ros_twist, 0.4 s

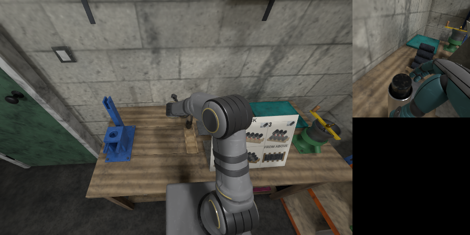R 548 44 178, 57 2 -82, 3 -100 0, 68, tips 13 -1 105, 18 80 105, 4 80 106. Base. Head -3 50. Camera 17 155 761, 64 -3 -77, -5 -100 0

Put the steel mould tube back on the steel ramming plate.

twist: {linear: {x: 0.014, y: -0.001, z: -0.021}, angular: {x: 0.00, y: 0.00, z: 0.00}}
gripper: {position: 0.068}
thumb: {thumb_x: 0.000, thumb_y: 0.000, thumb_z: 0.000}
index: {index_x: 0.000, index_y: 0.000, index_z: 0.000}
middle: {middle_x: 0.000, middle_y: 0.000, middle_z: 0.000}
cmd_vel: {linear: {x: 0.000, y: 0.000}, angular: {z: 0.000}}
head: {pan: 0.00, tilt: 0.00}
